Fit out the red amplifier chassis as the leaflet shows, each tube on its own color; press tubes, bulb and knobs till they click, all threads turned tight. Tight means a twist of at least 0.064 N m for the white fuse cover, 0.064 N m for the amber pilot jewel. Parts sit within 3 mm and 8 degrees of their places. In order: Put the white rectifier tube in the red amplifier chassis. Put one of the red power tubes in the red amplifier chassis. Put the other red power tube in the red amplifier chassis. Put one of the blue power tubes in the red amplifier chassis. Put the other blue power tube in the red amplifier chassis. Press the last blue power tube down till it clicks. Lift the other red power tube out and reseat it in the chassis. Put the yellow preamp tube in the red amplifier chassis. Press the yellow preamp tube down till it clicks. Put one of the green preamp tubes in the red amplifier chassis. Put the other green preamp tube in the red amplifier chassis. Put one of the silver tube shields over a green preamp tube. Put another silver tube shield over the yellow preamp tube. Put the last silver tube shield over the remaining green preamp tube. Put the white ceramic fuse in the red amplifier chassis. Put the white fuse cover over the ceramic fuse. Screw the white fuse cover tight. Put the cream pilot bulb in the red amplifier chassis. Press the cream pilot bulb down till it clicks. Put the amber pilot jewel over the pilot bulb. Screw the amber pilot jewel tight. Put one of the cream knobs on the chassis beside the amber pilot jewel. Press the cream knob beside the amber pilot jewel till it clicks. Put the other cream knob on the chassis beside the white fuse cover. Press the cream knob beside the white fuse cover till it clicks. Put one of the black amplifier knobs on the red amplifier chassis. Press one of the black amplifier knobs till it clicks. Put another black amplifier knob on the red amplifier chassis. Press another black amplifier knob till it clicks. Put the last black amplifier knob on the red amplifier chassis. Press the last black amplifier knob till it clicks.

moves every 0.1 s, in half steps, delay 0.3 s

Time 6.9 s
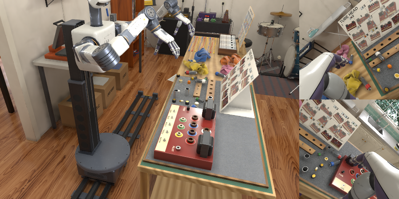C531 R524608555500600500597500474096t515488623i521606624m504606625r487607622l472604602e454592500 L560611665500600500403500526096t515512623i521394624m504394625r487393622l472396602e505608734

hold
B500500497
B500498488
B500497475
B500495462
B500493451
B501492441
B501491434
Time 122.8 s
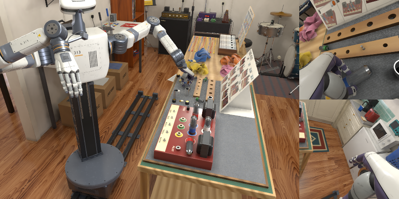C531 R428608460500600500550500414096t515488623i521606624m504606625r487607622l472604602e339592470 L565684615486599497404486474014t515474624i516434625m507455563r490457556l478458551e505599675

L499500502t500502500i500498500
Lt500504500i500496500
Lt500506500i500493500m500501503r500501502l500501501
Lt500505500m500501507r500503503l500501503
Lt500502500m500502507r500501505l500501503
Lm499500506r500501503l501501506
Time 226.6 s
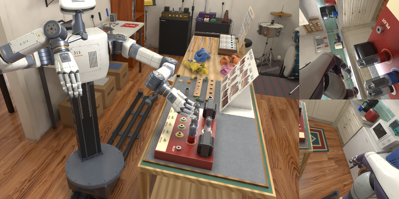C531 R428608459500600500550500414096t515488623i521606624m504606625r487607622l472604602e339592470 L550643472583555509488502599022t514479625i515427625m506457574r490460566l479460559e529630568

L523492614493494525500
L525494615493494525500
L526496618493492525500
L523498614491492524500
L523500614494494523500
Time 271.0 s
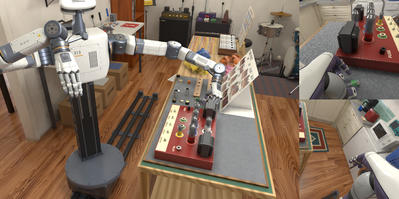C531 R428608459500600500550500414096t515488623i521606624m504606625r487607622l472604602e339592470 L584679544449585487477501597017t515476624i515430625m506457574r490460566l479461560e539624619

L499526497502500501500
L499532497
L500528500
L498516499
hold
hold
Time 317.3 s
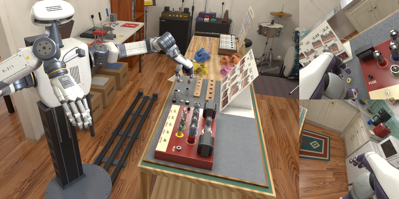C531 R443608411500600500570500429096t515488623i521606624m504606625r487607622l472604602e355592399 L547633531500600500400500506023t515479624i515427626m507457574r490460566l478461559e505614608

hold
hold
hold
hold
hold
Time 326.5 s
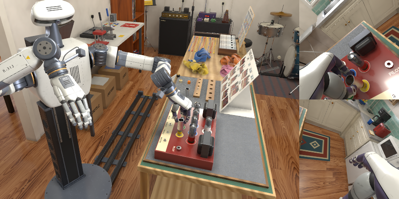C531 R444608411500600500570500429096t515488623i521606624m504606625r487607622l472604602e355592399 L539656472501600499404501526013t515473624i515437626m507455563r490458556l478458551e518627560

L500512500
L500512500
L500512500
L500512500
L500510500
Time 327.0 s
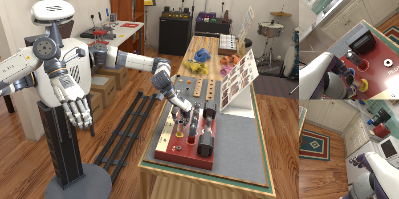C531 R444608411500600500570500429096t515488623i521606624m504606625r487607622l472604602e355592399 L539659472501600499404501526013t515473624i515437626m507455563r490458556l478458551e517628561

L500510500t502489498r500499500
L500512500
L500512500
L500512500
L500512500
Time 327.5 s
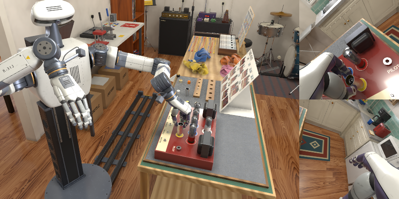C531 R444608411500600500570500429096t515488623i521606624m504606625r487607622l472604602e355592399 L539662472501600499404501526013t515473624i515437626m507455563r490457556l478458551e517629561

L500512500
L500508500
L500504500
hold
hold
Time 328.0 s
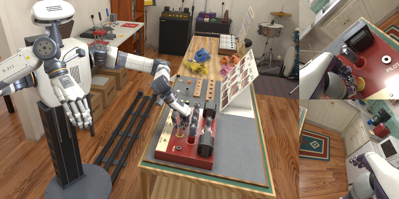C531 R444608411500600500570500429096t515488623i521606624m504606625r487607622l472604602e355592399 L539665472501600499404501526013t516473624i515437626m507455563r490457556l478458551e517631561

L500504500
L500508500
hold
L500508500
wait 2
L500500500
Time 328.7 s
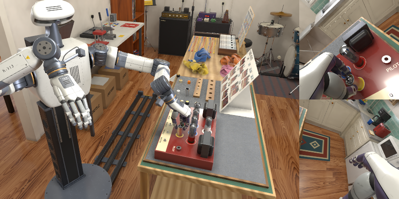C531 R443608411500600500570500429096t515488623i521606624m504606625r487607622l472604602e355592399 L539665472501600499404501526013t516473624i515437626m507455563r490457556l478458551e517631561

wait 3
L500502500
hold
Lt500494499i501506499
Lt500499500i500500501
Lt500502500i500498500
Lt500504500i500496499
Lt500508500i500491499m500500502r500501502l500501501
Lt500506500m500502507r500500504l501503503
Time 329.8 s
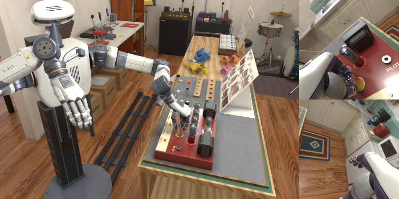C531 R443608411500600500570500429096t515488623i521606624m504606625r487607622l472604602e355592399 L539665472501600499404501526014t516474625i515436626m507455563r490457556l478458551e517631561

Lt500502500i500495500m499502507r500501504l500501504
Lt499499500i500499500m499501507r500503504l500501503
Lm500500505r500502504l501501505
Lr500501505l501501504
L500498500m500500502l501500504
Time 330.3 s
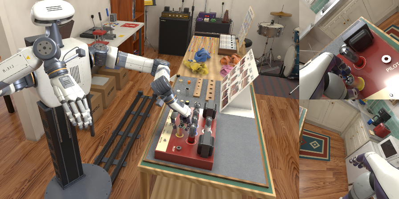C531 R444608411500600500570500429096t515488623i521606624m504606625r487607622l472604602e355592399 L539665472501600499404501526024t516481625i515426625m507457569r490457560l478460554e517631561

hold
L500486500l500500501
L500464500
L501436503500498500500
L502414507
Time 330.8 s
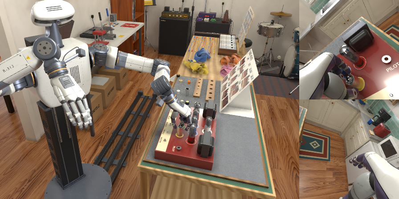C531 R444608411500600500570500429096t515488623i521606624m504606625r487607622l472604602e355592399 L539665472501600499404501526023t515480625i515426625m506457574r490460566l479461560e517631561

L506414530500494500500
L513432566500488500500
L519456596502486501500
L523472608499486502500e493478591
L524482611499486502500e487480597
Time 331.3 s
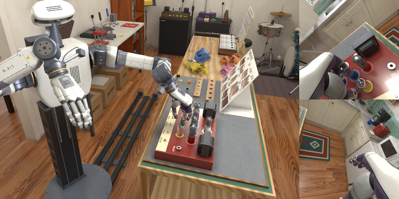C531 R443608411500600500570500429096t515488623i521606624m504606625r487607622l472604602e355592399 L539649474501600499403501525023t515480625i515426625m506457574r490460566l479461560e518625561

L523488608499486502500e480484597
L523494608502486501500e475484595
L522498610502486501500e468480597
L524502612500488500500
L524504612499488502500
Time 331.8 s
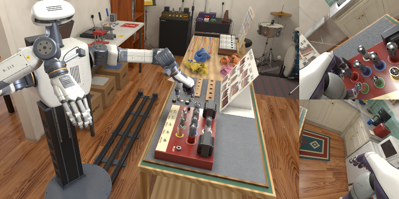C531 R444608411500600500570500429096t515488623i521606624m504606625r487607622l472604602e355592399 L545642500500600499401500512023t515480625i515426625m506457574r490460566l479461560e516620583

L522508610499488502500
L522510610499486502500
L523514608500488500500
L523516608502488501500
L523520608500488500500
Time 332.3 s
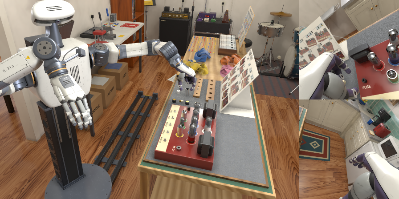C531 R444608411500600500570500429096t515488623i521606624m504606625r487607622l472604602e355592399 L551642528500600499400500501023t515480625i515426625m506457574r490460566l479461560e505615607

L523526608500486500500
L522532605500486500500
L523538604500486500500e446474538
L521546601499488502500
L521554597500488500500
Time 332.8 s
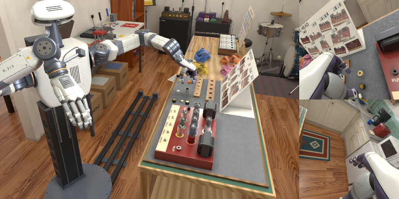C531 R444608411500600500570500429096t515488623i521606624m504606625r487607622l472604602e355592399 L556647555499600499401499490023t515480625i515426625m506457574r490460566l479461560e489605625

L517562584500488500500
L514566567500490500500
L510564548500492500500
L506556530500494500500
L503540516500496500500
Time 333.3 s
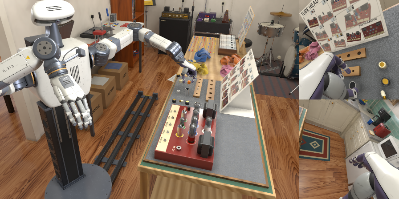C531 R443608411500600500570500429096t515488623i521606624m504606625r487607622l472604602e355592399 L562661581499600498402498478023t515480625i515426625m506457574r490460566l479461560e477599633

hold
hold
hold
hold
L500500500
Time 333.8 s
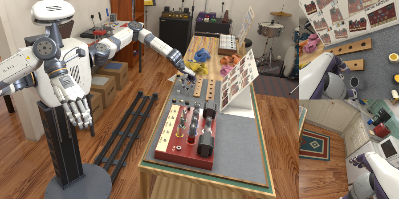C531 R444608411500600500570500429096t515488623i521606624m504606625r487607622l472604602e355592399 L563671587498600498403498475023t515480625i515426625m506457574r490460566l479461560e478599633

L500508500
L498520499503498499500
L498528499
L500530500
L499522502
hold
L500502500
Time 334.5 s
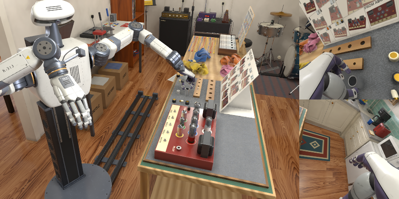C531 R443608411500600500570500429096t515488623i521606624m504606625r487607622l472604602e355592399 L563674587499600499403499474023t515480625i515426625m506457574r490460566l479461560e479599632

hold
hold
Lt500494500i500505500
hold
Lt500494500i500505500
Lt500495500i500505500
